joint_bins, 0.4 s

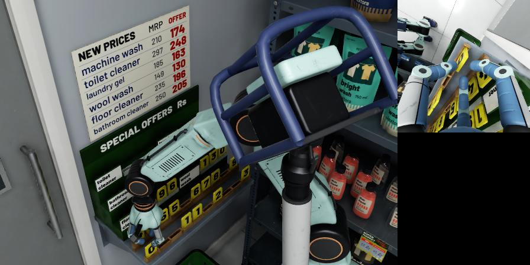R joints -33 20 108 -6 45 38, 370 251 944, -1 0 -100, 100 -1 -1, 26, tips 0 -21 146, 18 11 146, -18 10 146. Torso joints 257. Base. Camera -254 697 1954, 54 -56 -63, -73 -69 0

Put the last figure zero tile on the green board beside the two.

129 131 128 128 125 128 46 128 128 128 128 128 128 128 128 128 128 128 128 128
